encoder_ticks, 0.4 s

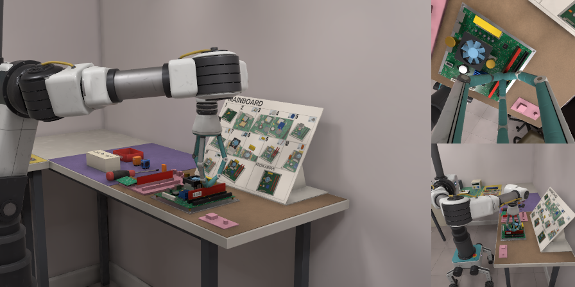R joints 110 57 -109 104 -85 81 -42, 508 -240 58, 0 0 -100, -5 -100 0, 0, tips 0 -4 198, 3 3 197, -5 2 197. Torso joints 269. Base. Camera -540 -1380 510, 67 71 -21, 73 -69 0
3304,2701,807,3234,1084,2973,1571,0,0,-4,198,3,3,197,-5,2,197,269,0,0,2048

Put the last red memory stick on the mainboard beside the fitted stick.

3309,2619,834,3237,1112,2991,1653,22,0,-19,200,16,9,199,-16,9,199,276,0,0,2048
